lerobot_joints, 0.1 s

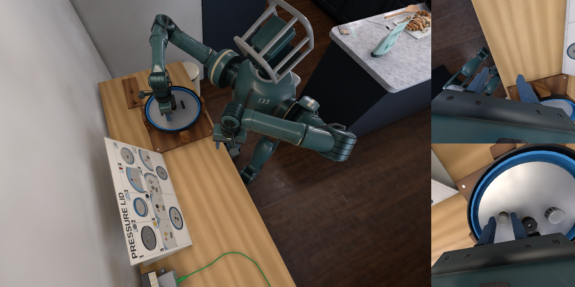R joints -37 130 53 111 -59 86 -97, 399 -244 125, 0 0 -100, -57 -82 0, 32. L joints 139 27 -108 102 -47 89 -77, 371 79 194, 0 0 -100, 58 -82 0, 60. Torso joints 259. Base. Camera 685 273 901, -37 -30 -88, -67 74 3
{"right_j1.pos": -37.3, "right_j2.pos": 129.7, "right_j3.pos": 52.8, "right_j4.pos": 110.8, "right_j5.pos": -58.9, "right_j6.pos": 86.0, "right_j7.pos": -96.7, "right_grip.pos": 29, "left_j1.pos": 138.6, "left_j2.pos": 26.6, "left_j3.pos": -107.6, "left_j4.pos": 101.7, "left_j5.pos": -47.2, "left_j6.pos": 88.9, "left_j7.pos": -77.1, "left_grip.pos": 55, "t1.pos": 258.5, "forward.pos": 0.0, "left.pos": 0.0, "turn_left.pos": 0.0}

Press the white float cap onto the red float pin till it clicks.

{"right_j1.pos": -37.1, "right_j2.pos": 129.7, "right_j3.pos": 52.9, "right_j4.pos": 110.6, "right_j5.pos": -58.7, "right_j6.pos": 86.3, "right_j7.pos": -96.8, "right_grip.pos": 29, "left_j1.pos": 138.6, "left_j2.pos": 26.6, "left_j3.pos": -107.6, "left_j4.pos": 101.7, "left_j5.pos": -47.2, "left_j6.pos": 88.9, "left_j7.pos": -77.1, "left_grip.pos": 55, "t1.pos": 258.5, "forward.pos": -0.1, "left.pos": 0.0, "turn_left.pos": 0.0}
